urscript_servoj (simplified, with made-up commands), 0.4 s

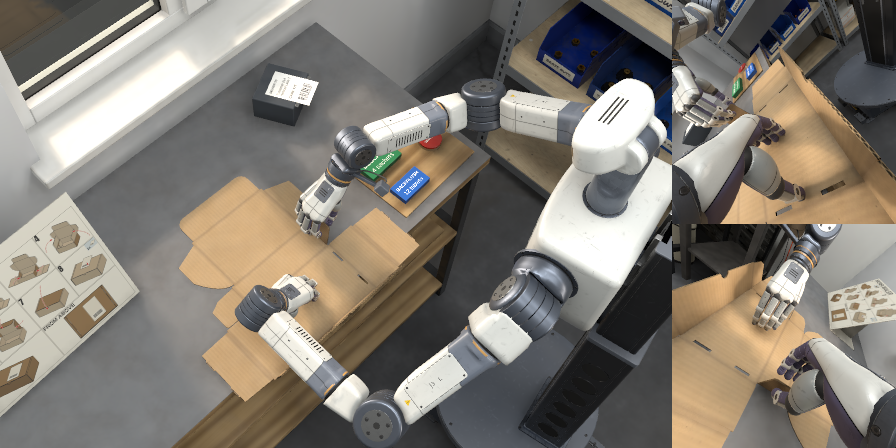R joints 67 3 -73 71 73 -61 -19, 551 159 866, 2 1 -100, 18 98 1, 21, tips 15 29 124, 21 65 125, 4 65 125, -12 66 121, -28 67 109. L joints 27 51 -20 86 92 -92 -88, 492 344 816, 11 -2 -99, 15 99 0, 83, tips 15 2 125, 21 -98 125, 4 -94 125, -12 -96 122, -27 -95 107. Torso joints 660. Base. Camera 8 929 2538, 27 -41 -87, -82 -57 1
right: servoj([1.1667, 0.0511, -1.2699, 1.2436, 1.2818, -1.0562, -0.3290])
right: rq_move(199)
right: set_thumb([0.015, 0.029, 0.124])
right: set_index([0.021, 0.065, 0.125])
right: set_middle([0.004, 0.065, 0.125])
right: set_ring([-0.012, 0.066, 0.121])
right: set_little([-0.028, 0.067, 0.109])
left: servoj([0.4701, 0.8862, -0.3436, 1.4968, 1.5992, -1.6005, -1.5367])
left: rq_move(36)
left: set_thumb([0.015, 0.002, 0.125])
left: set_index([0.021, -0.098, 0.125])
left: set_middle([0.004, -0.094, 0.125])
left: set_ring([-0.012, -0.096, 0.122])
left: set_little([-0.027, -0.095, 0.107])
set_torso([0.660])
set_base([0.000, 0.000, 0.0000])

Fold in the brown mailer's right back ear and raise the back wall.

right: servoj([1.2324, -0.0309, -1.3460, 1.1282, 1.3061, -1.1058, -0.3080])
right: rq_move(255)
right: set_thumb([0.016, 0.047, 0.119])
right: set_index([0.021, 0.053, 0.122])
right: set_middle([0.004, 0.057, 0.123])
right: set_ring([-0.012, 0.062, 0.121])
right: set_little([-0.028, 0.063, 0.109])
left: servoj([0.4629, 0.8756, -0.3527, 1.4793, 1.5877, -1.5895, -1.5513])
left: rq_move(74)
left: set_thumb([0.016, -0.005, 0.126])
left: set_index([0.021, -0.092, 0.126])
left: set_middle([0.004, -0.094, 0.126])
left: set_ring([-0.013, -0.096, 0.122])
left: set_little([-0.028, -0.097, 0.107])
